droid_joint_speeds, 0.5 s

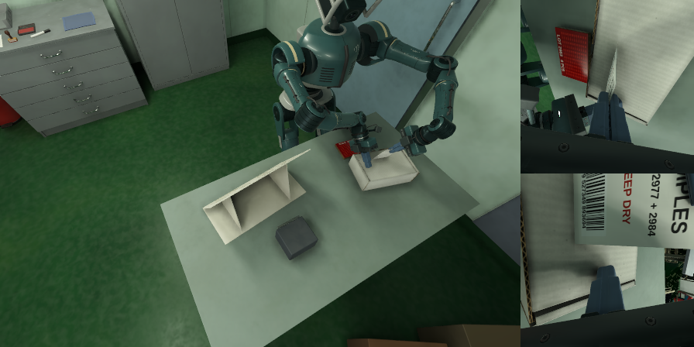R joints 93 14 -119 112 -145 72 20, 474 0 90, 69 9 -72, 71 10 69, 0. L joints 96 20 -102 67 123 -91 -56, 489 76 174, -38 -18 -91, 92 -21 -34, 0. Torso joints 413. Base. Camera 868 -707 988, -50 23 -83, 41 91 1

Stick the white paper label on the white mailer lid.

[0.00, 0.00, 0.00, 0.00, -0.01, 0.00, 0.00, 1.00, 0.06, 0.09, -0.02, 0.19, 0.03, 0.05, 0.08, 1.00, 0.002, 0.000, 0.000, 0.000]
